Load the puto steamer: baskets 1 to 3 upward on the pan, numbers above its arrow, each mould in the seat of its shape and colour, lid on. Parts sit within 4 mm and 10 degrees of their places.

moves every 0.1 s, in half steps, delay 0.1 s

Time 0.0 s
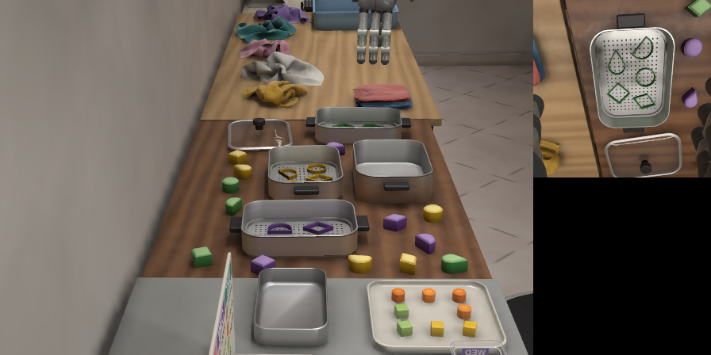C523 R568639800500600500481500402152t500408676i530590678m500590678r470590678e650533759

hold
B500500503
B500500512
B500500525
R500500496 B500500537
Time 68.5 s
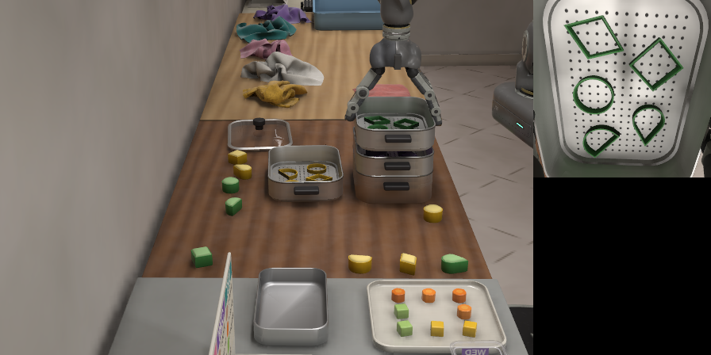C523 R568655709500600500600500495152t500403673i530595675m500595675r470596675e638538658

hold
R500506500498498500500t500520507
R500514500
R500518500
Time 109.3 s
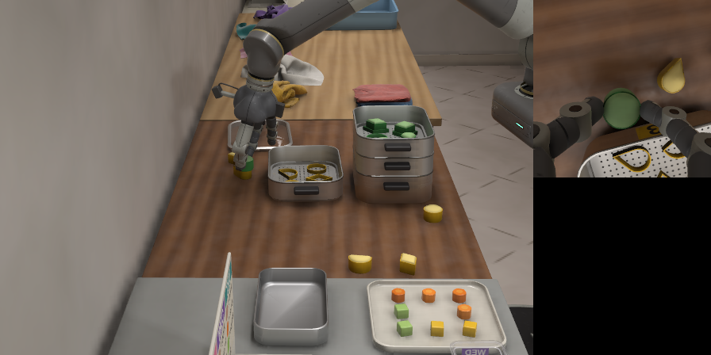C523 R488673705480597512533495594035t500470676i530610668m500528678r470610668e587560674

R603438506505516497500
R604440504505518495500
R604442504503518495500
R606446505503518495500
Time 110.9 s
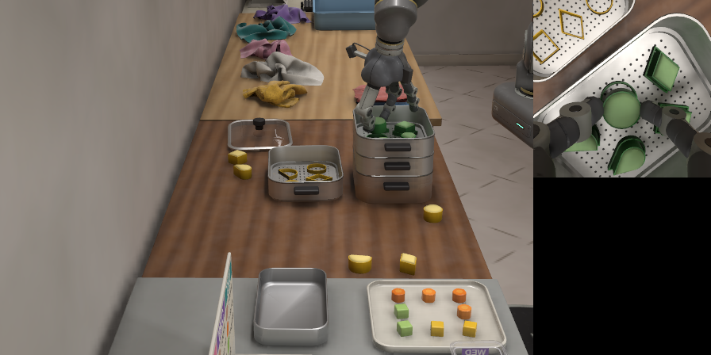C523 R559657709492596525567486573035t500470676i530605671m500528678r470605671e639526685

hold
hold
R498508500
R498516500500500498500t500503499i500501499m500495498r500501499
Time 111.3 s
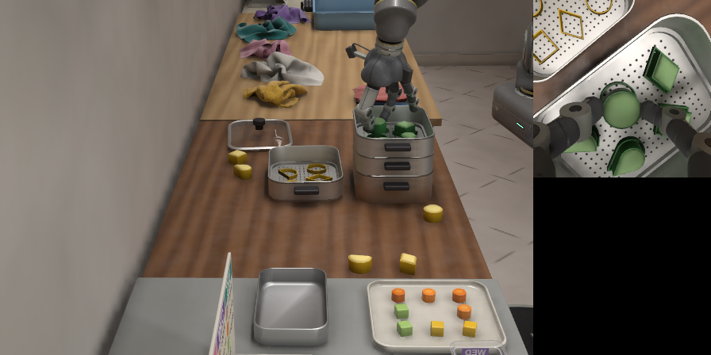C523 R559658709492596525567486573035t500470676i530605671m500528678r470605671e638526684

R498518500i500503498r500503498
R500516500t500502500i500504497m500496499r500504497
R502512500i500505497r500505497
R500510500i500503498m500497500r500503498
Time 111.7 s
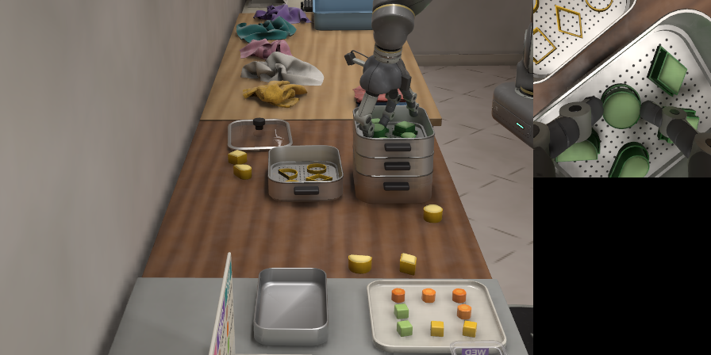C523 R559662709493596525567486573036t500469676i530610668m500528678r470610668e635528681

Rt500501500i500499501m500499500r500499501
R500502500t500499500i500497502m500501500r500497502
Rt500498500m500502500
R500498500t500497499m500503499
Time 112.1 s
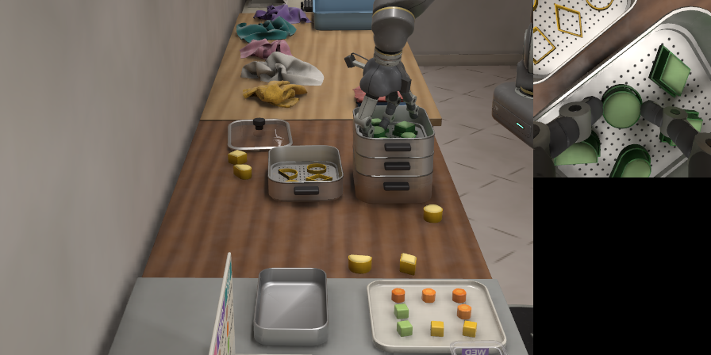C523 R559662709493596525566486573039t500468676i530608670m500530678r470608670e635528680

R500488500
R500474500t500498500i500501500r500501500
R500456500i500508494m500501500r500509494
R500442500i500512491r500512491
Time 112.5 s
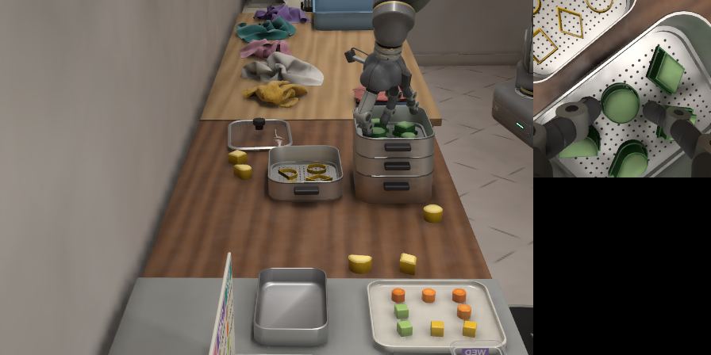C523 R558657709493596525566486573043t500466676i530610669m500532678r470610668e639526685

R502448500i500512491r500510492
R500462500i500509493r500509493
R500480500i500505496r500506495
Ri500503497
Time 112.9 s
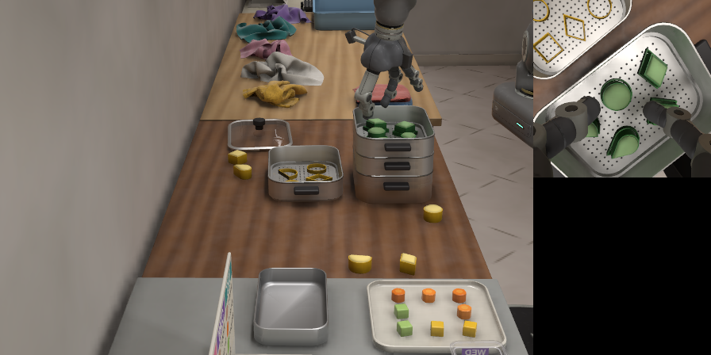C523 R559648708493597525566486573043t500466676i530623659m500532678r470623659e644523693

hold
Rr500501499
Rm500501501
Rt500487503m500513503
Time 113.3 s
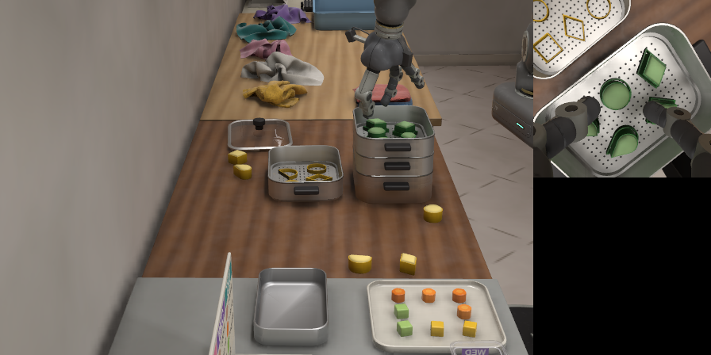C523 R559648709493596525566486573045t500465676i530624657m500533678r470624657e644523693

Rt500458501i500498501m500535501r500498501
Rt500433491i500496502m500557495r500496502
Rt500434481i500496502m500568482r500495502
Rt500452479i500497501m500550482
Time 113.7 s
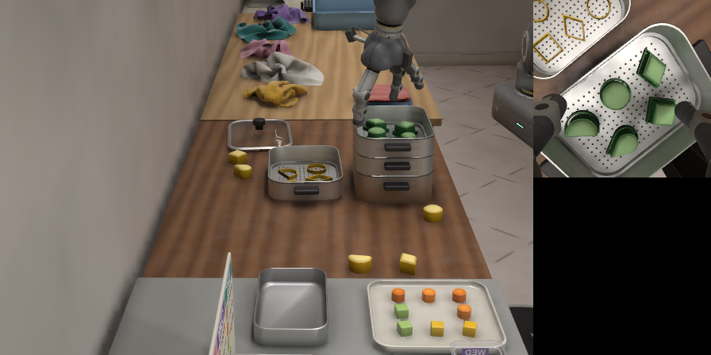C523 R559648709493596525566486573152t500400669i530620660m500600671r470619660e644523693

Rt500473484m500529485
hold
hold
hold
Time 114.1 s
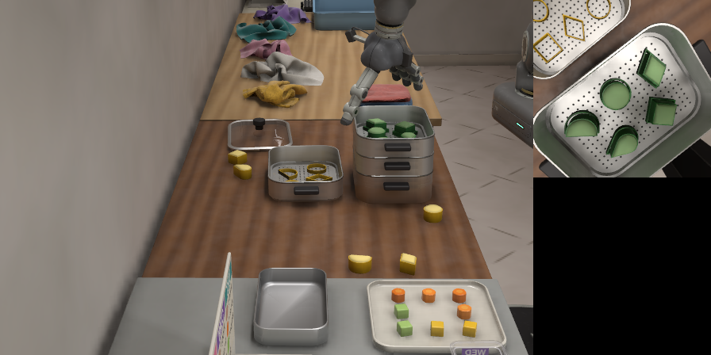C523 R559648709493596525566486573152t500383658i530618660m500618661r470618660e644523693

Rt500497497m500501499
R496498501500502500500t500506505i500495503m500496502r500495503
R479494503496512499500t500510508i500488508m500487508r500488508
R460492505492524498500t500502501i500499500m500500501r500499500
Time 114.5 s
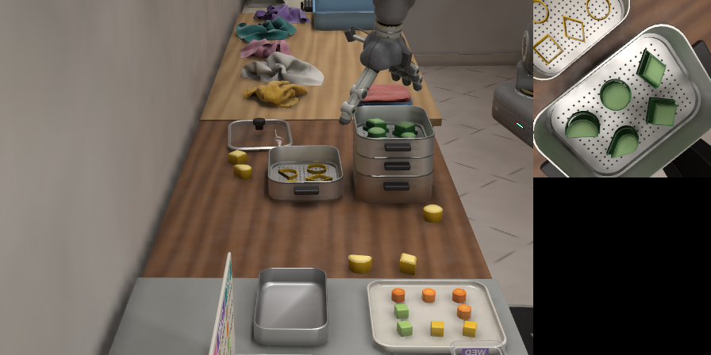C523 R557647709494597524569486571152t500385660i530613664m500613663r470613664e642524690

R442494509490532500500t500501500i500501499m500501499r500501499e442528433
R432494510488538499500t500503503i500496503m500495503r500496503e428534440
R428494509488540499500t500501502i500496503m500491505r500496503
R419500511485546503500t500502503m500497501
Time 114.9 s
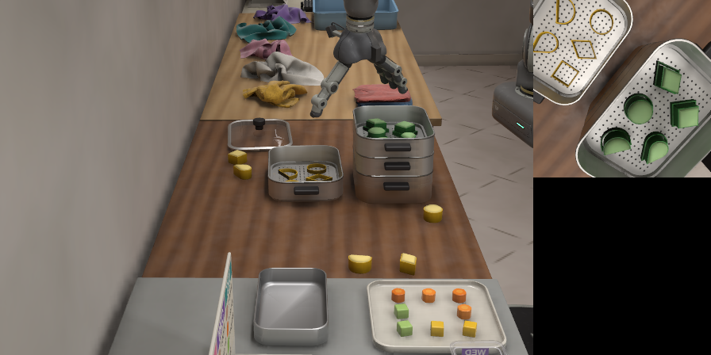C523 R543646710501598517586490549152t500388662i530610666m500608667r470610666e626532677

R406506513482554506500t500502502i500497502m500499501r500497502
R402520516482556506500i500496502m500498501r500496502
R406542514484554506500t500504502i500497501m500500501r500497501
R427562511488542507500t500504503i500498501m500499500r500498501
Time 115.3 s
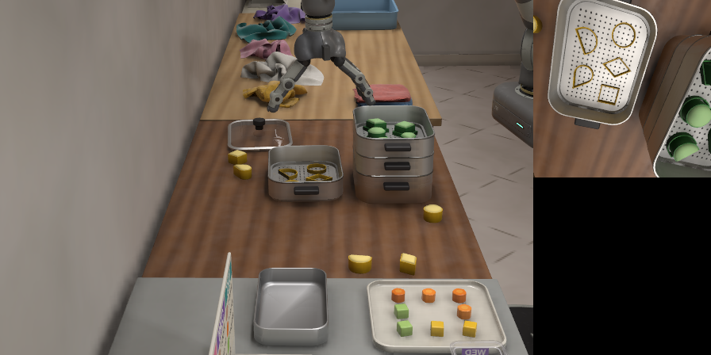C523 R522651713503600504599497510152t500390664i530606668m500607668r470606668e604545673

R461576507492524506500t500503502i500501500r500501500
R487580503i500501500r500501500
R498586500i500500501r500494504
R506594499504498511500i500499500
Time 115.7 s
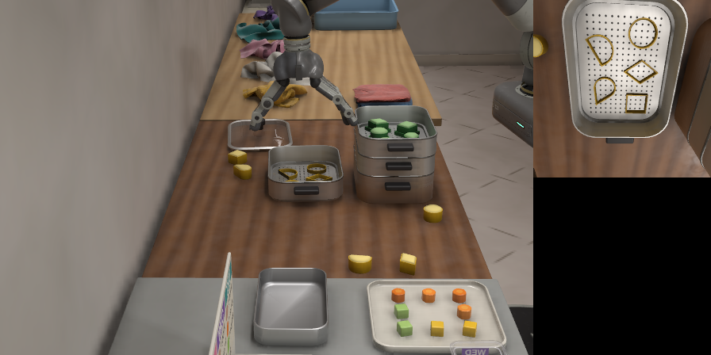C523 R515665714508600499600492498152t500392666i530607668m500606667r470625655e590556674

R516584494
R517548479m500500501
R500506498
hold
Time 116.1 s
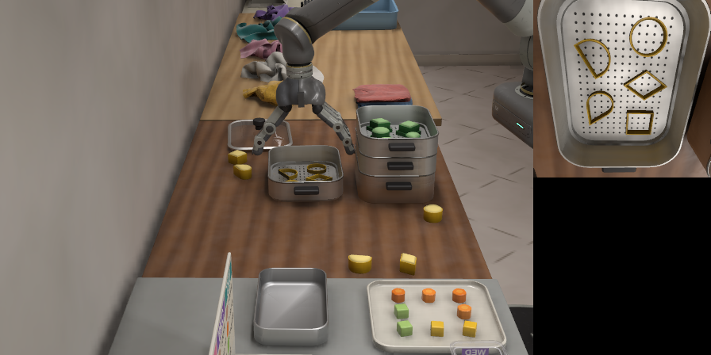C523 R517677714502600500600498499152t500393666i530606668m500607668r470607668e590558672

hold
Ri500500501m500499501r500499501
hold
Rm500499500
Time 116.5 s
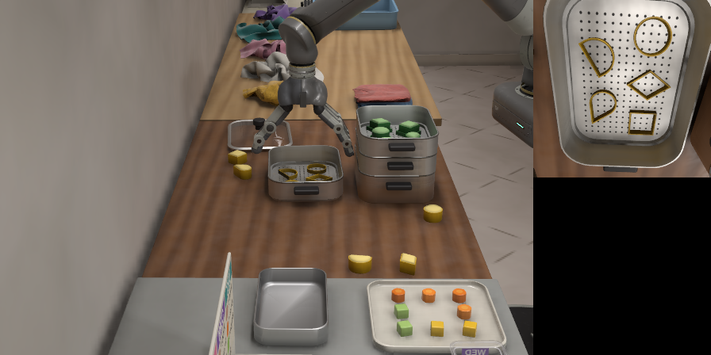C523 R516677714500600500600500499152t500393666i530606668m500606669r470606668e591557672

R500500502
R500500502
hold
hold
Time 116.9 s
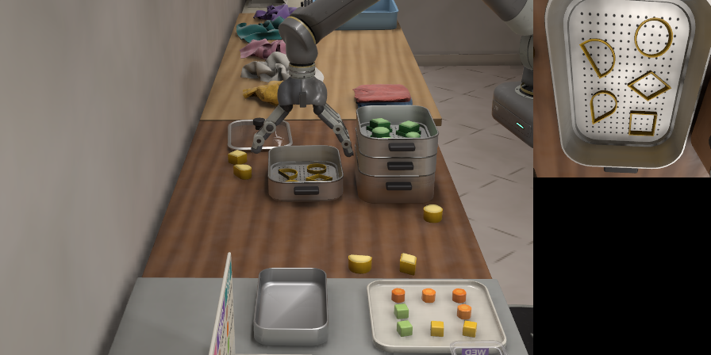C523 R516677714500600500600500499152t500393666i530606669m500605668r470606669e590557672

R502516500t500502501i500498501m500498501r500498501
R501532502498500500500i500497502m500500501r500497502
R501536502t500502502i500496503m500499502r500496503
R500534500t500502502i500495504m500496503r500495504
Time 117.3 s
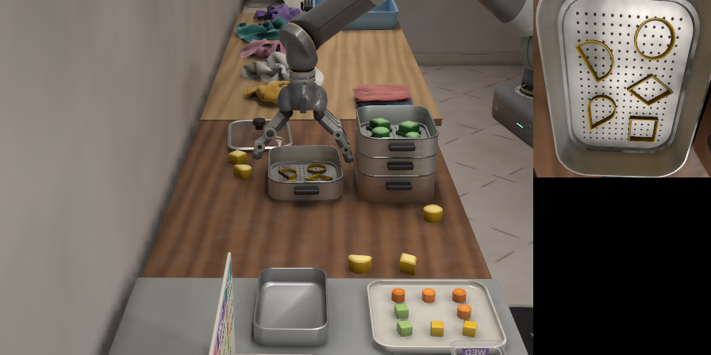C523 R516682714500600500600500499152t500394667i530603670m500605669r470603670e588560672

R500528498t500503503m500494504
R500522500t500503501i500497501m500497501r500497501
Rt500507504i500495502m500495502r500495502
R500502500t500503502i500499500m500499501r500499500
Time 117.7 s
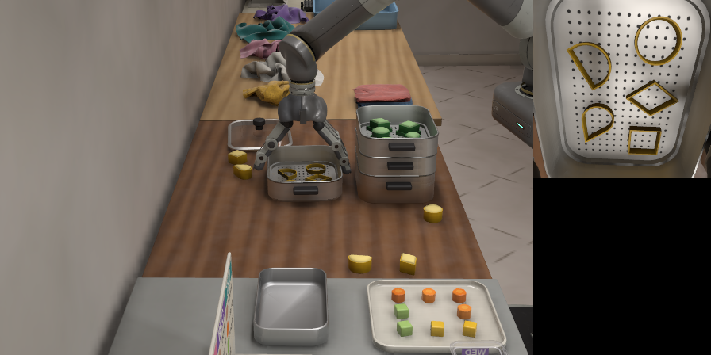C523 R517687714500600500600500499152t500398670i530599673m500599672r470599673e586562672

Rt500501501
Rt500503502i500497502m500495503r500497502
Rt500504503m500495503
Rt500504503i500496503m500495503r500496503
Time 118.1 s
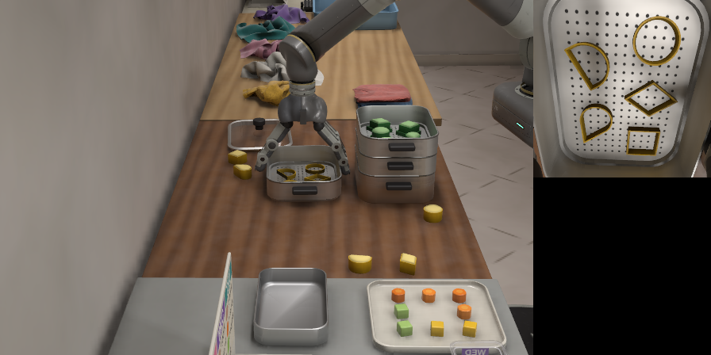C523 R517687714500600500600500499152t500400672i530597674m500597675r470597674e586562672

Rt500501501i500501500m500501500r500501500
Rt500510504i500496501m500496501r500496501
Rt500519507i500491503m500491503r500491503
Rt500525509i500487505m500487505r500487505
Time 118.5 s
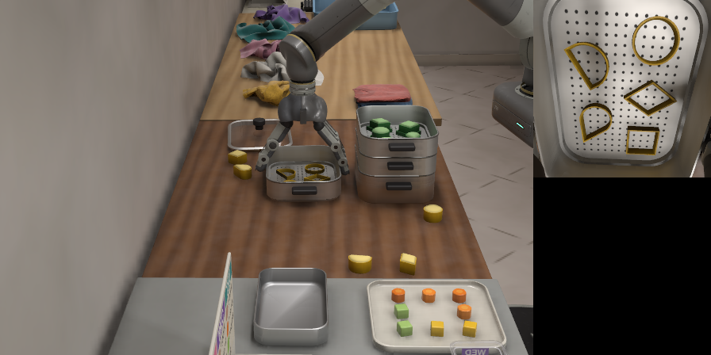C523 R516687714500600500600500499152t500403673i530596675m500596675r470596675e586562672

Rm500487505
hold
Ri500488505r500488505
R500502500
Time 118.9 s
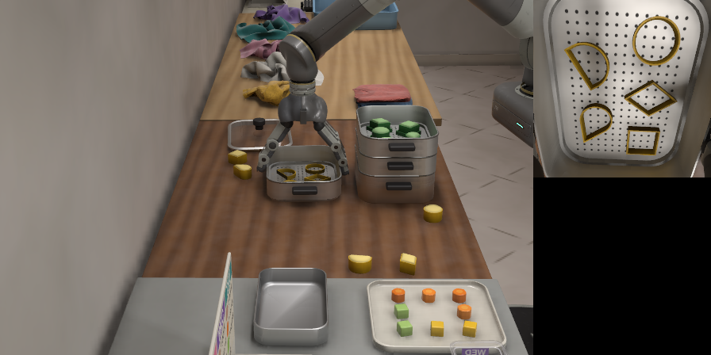C523 R517687714500600500600500499152t500404673i530596675m500595675r470596675e586562672

hold
hold
R500482500
R500460500
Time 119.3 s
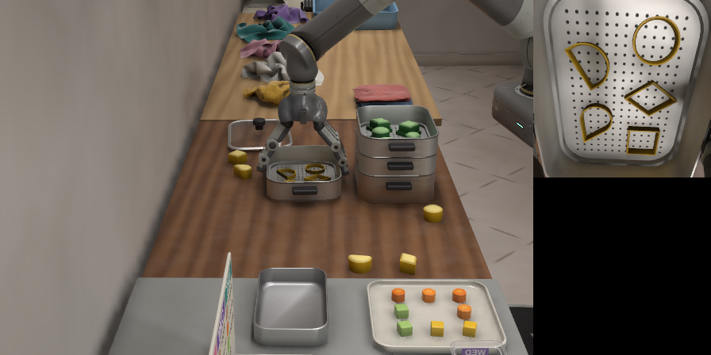C523 R517685714500600499600500499152t500404673i530596675m500595675r470596675e587561672

R500438500
R500424500
R500418500
R500416502
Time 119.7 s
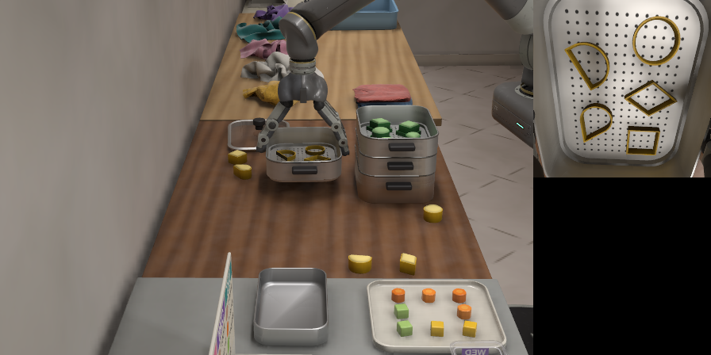C523 R517670714500600500600500499152t500404673i530596675m500595675r470596675e593554673

R502410500500496498500
R506402499500488498500
R519400498500468500500
R532404497500448500500
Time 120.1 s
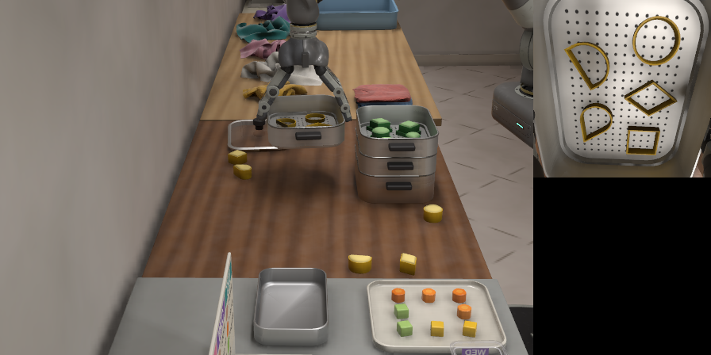C523 R519649714500600500599500512152t500404673i530596675m500595675r470596675e603544676

R538422497500436500500
R540446495500428498500
R540466495500428498500
R540476495500428498500
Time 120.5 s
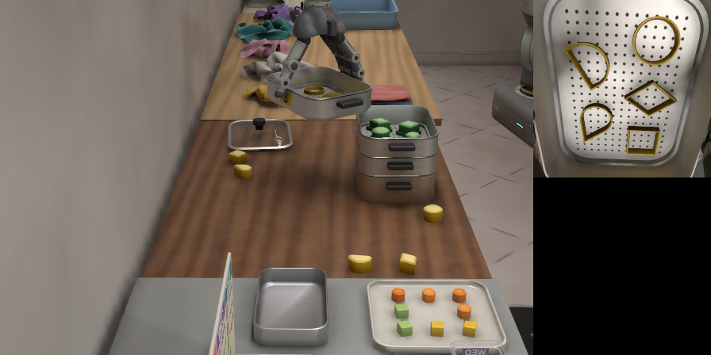C523 R527635713500600500580500561152t500404673i530596675m500595675r470596675e616533686

R542482496500428498500
R542488498500430500500t500521508i500487505m500486506r500487505
R542492496498430500500
R540496495499428498500
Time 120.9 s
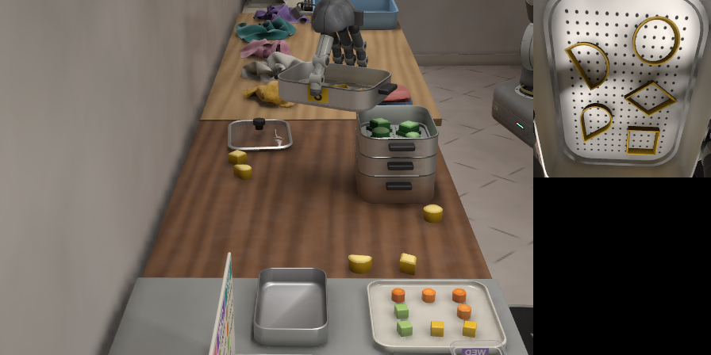C523 R537633712500600500535500594152t500403673i530595675m500595675r470595675e627527695

R540500497500430498500
R540502497500430500500
R542504496500430500500
R542506496500430498500
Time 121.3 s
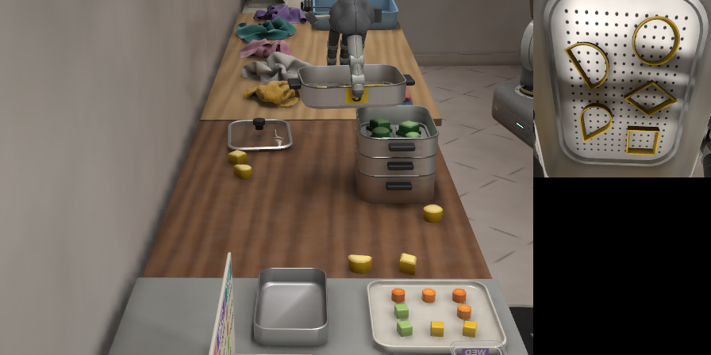C523 R546633711500600500479500598152t500403673i530595675m500595675r470595675e636523703

R540508495500430498500
R540512495500430500500
R542514498500430500500
R542514496500430498500
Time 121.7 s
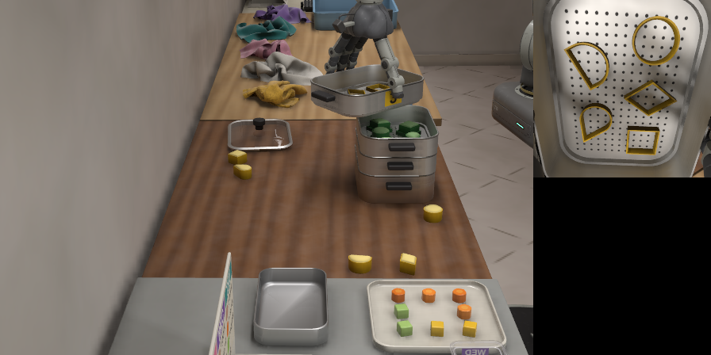C523 R555636710499600501430499572152t500403673i530595675m500595675r470595675e643522709

R542516496500430498500
R540520495500432500500
R538520497500436500500
R533520498500444498500
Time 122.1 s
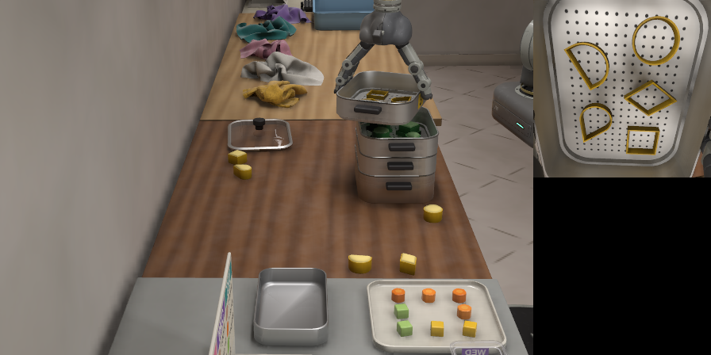C523 R564641710499600501403499526152t500403673i530595675m500595675r470595675e650521714

R523518497500460498500
R513514499500476500500
R506506499
hold
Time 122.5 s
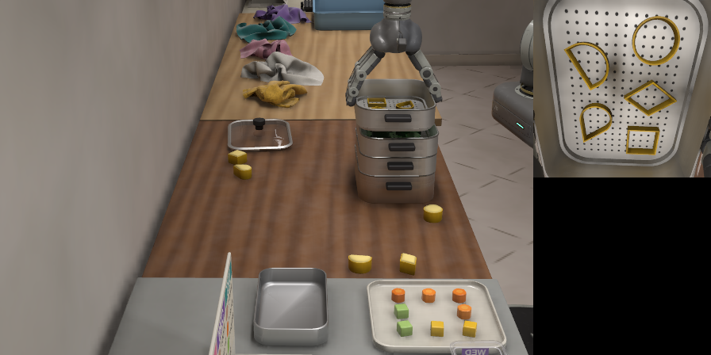C523 R568644709499600501400499504152t500403673i530595675m500595675r470595675e651521716

hold
hold
R498506500499498498500
R498514500
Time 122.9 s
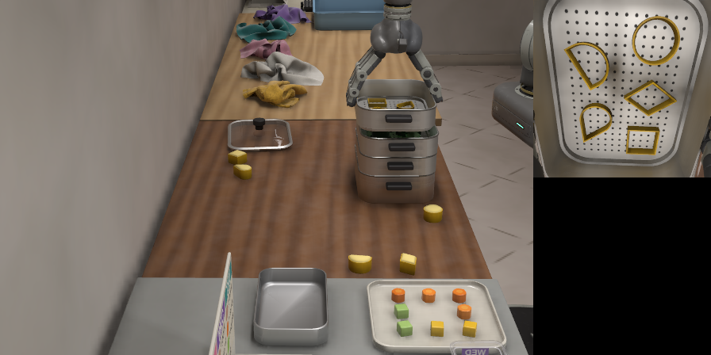C523 R568644709500600500400500504152t500403673i530595675m500595675r470595675e650521715

R498518500
R500516500
R500514500
R500514500t500515506i500491504m500490504r500491504
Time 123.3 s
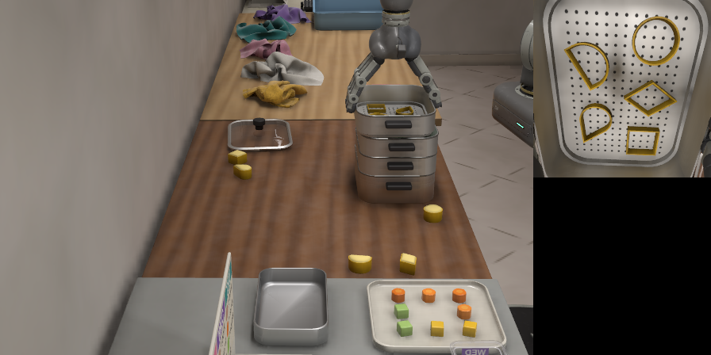C523 R567647709499600500400499504152t500403673i530595675m500595675r470595675e648521713

R500514500t500505502i500497501m500497501r500497501
Rt500499500i500501500m500501500r500501500
Rt500499500i500503499m500503499r500503499
R500504500t500499499i500504498m500503498r500504498
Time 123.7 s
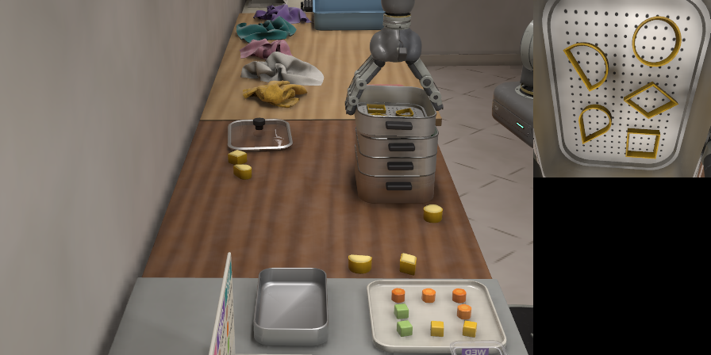C523 R567649709499600500400499504152t500398671i530598674m500598674r470598674e647521712

Rt500499498i500504497m500504497r500504497
Rt500496496i500506495m500506495r500506495
Rt500495496i500504497m500505497r500504497
R500498500t500496498
